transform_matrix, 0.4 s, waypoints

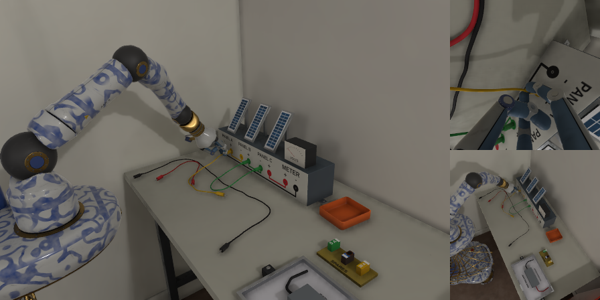R 691 230 46, 61 0 -79, 79 -2 61, 16, tips 0 27 100, 10 4 148, -9 4 147. Base. Camera 101 -825 579, 46 80 -40, 85 -52 -7
matrix: 0.013 0.790 0.613 0.691 1.000 -0.019 0.002 0.230 0.014 0.613 -0.790 0.046; gripper: 0.016; thumb: 0.000 0.027 0.100; index: 0.010 0.004 0.148; middle: -0.009 0.004 0.147
base: 0.000 0.000 0.000

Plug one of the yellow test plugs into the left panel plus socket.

matrix: 0.016 0.788 0.616 0.692 1.000 -0.021 0.001 0.230 0.014 0.616 -0.788 0.045; gripper: 0.018; thumb: 0.000 0.027 0.099; index: -0.003 0.010 0.143; middle: 0.002 0.011 0.144
